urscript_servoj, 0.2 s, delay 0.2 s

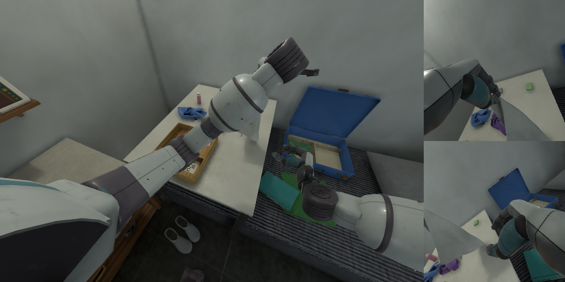R joints 92 58 -111 128 159 61 -2, 645 -118 179, 56 71 -42, 79 -61 1, 45, tips 21 26 153, 30 91 155, 6 91 154. L joints 69 9 -36 107 -12 -107 46, 800 50 383, 34 13 -93, -86 -36 -36, 0, tips 18 -49 153, 31 -60 153, 5 -63 155. Torso joints 503. Base. Head 22 49. Camera 173 30 689, 61 25 -75, 37 -93 0
servoj([1.5987, 1.0201, -1.9420, 2.2399, 2.7734, 1.0661, -0.0312]) # right
rq_move(159) # right
set_thumb([0.021, 0.026, 0.153]) # right
set_index([0.030, 0.091, 0.155]) # right
set_middle([0.006, 0.091, 0.154]) # right
servoj([1.2110, 0.1527, -0.6233, 1.8691, -0.2161, -1.8707, 0.8088]) # left
rq_move(255) # left
set_thumb([0.018, -0.049, 0.153]) # left
set_index([0.031, -0.060, 0.153]) # left
set_middle([0.005, -0.063, 0.155]) # left
set_torso([0.503])
set_base([0.000, 0.000, 0.0000])
set_head([0.3829, 0.8492])

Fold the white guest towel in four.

servoj([1.4997, 0.8701, -1.8599, 2.3071, 2.8533, 1.5298, -0.0383]) # right
set_thumb([0.021, 0.025, 0.153]) # right
servoj([1.2821, 0.0348, -0.6578, 1.6851, -0.3933, -1.9956, 0.9247]) # left
set_thumb([0.025, -0.079, 0.141]) # left
set_index([0.029, -0.045, 0.146]) # left
set_middle([0.007, -0.052, 0.149]) # left
